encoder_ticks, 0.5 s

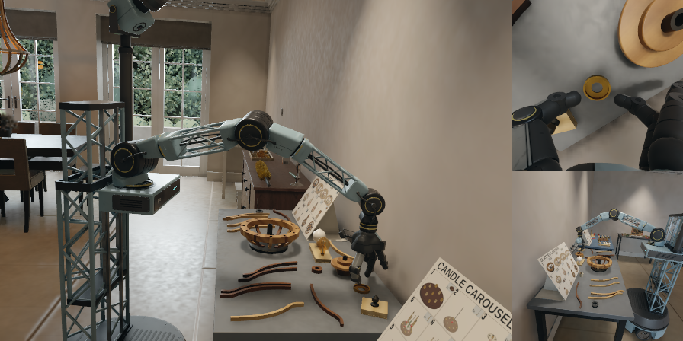R joints 15 68 15 57 -17 57 -55, 936 -124 46, 0 -1 -100, 56 83 0, 55, tips 0 -40 163, 30 123 159, 0 38 165, -30 125 157. Torso joints 493. Base. Camera 655 -1475 674, -8 98 -20, 99 10 5
2218,2824,2224,2693,1849,2695,1418,55,0,-40,163,30,123,159,0,38,165,-30,125,157,493,0,0,2048

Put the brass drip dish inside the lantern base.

2216,2849,2220,2682,1847,2680,1417,55,0,-40,162,30,125,157,0,38,165,-30,124,157,493,0,0,2048
